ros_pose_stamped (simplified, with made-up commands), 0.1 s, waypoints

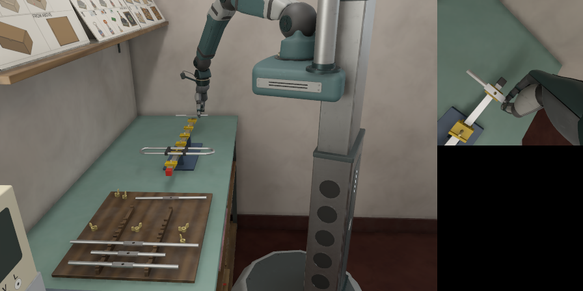R 571 -238 108, -18 55 -82, 30 -76 -58, 0, tips 15 38 124, 16 58 125, 6 44 63. Base. Camera -258 1147 623, 43 -82 -39, -89 -46 -3
pose: {position: {x: 0.5706, y: -0.2383, z: 0.1083}, orientation: {x: -0.937, y: -0.174, z: 0.042, w: 0.300}}
gripper: {position: 0.0000}
thumb: {thumb_x: 0.0155, thumb_y: 0.0377, thumb_z: 0.1240}
index: {index_x: 0.0158, index_y: 0.0582, index_z: 0.1253}
middle: {middle_x: 0.0064, middle_y: 0.0443, middle_z: 0.0630}
base: {forward: 0.0000, left: 0.0000, turn_left: 0.000}

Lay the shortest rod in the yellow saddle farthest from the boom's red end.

pose: {position: {x: 0.5705, y: -0.2371, z: 0.1013}, orientation: {x: -0.937, y: -0.174, z: 0.041, w: 0.301}}
gripper: {position: 0.0005}
thumb: {thumb_x: 0.0163, thumb_y: 0.0460, thumb_z: 0.1215}
index: {index_x: 0.0170, index_y: 0.0502, index_z: 0.1227}
middle: {middle_x: 0.0063, middle_y: 0.0443, middle_z: 0.0629}
base: {forward: -0.0001, left: 0.0000, turn_left: 0.000}
